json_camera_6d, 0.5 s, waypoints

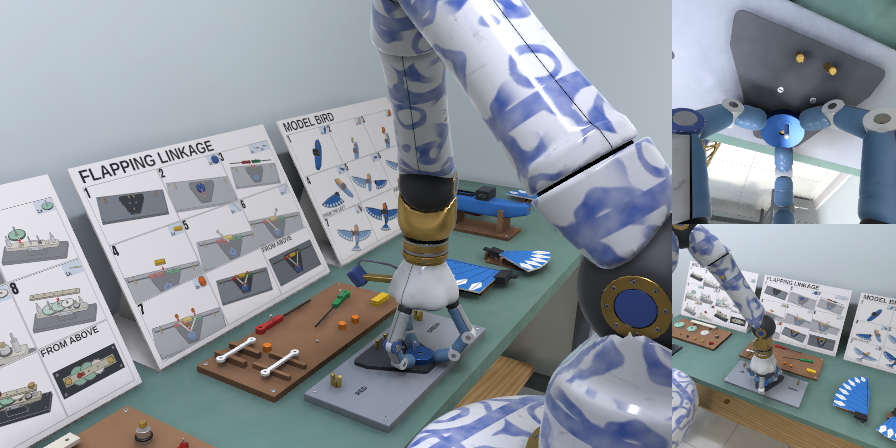R 116 186 925, 0 95 31, 69 -23 68, 33, tips 0 -26 132, 21 12 131, -21 12 131. Base. Camera 485, 1 -95 -32
{"arm": {"position": [0.116, 0.186, 0.925], "rotation": [-0.721, -0.218, 0.658, 0.693, -0.225, 0.685], "gripper": 0.033, "thumb": [0.000, -0.026, 0.132], "index": [0.021, 0.012, 0.131], "middle": [-0.021, 0.012, 0.131]}, "base": [0.000, 0.000, 0.000]}

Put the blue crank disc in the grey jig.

{"arm": {"position": [0.116, 0.187, 0.925], "rotation": [-0.721, -0.218, 0.658, 0.693, -0.225, 0.685], "gripper": 0.041, "thumb": [0.000, -0.029, 0.132], "index": [0.024, 0.013, 0.132], "middle": [-0.024, 0.013, 0.132]}, "base": [0.000, 0.000, 0.000]}
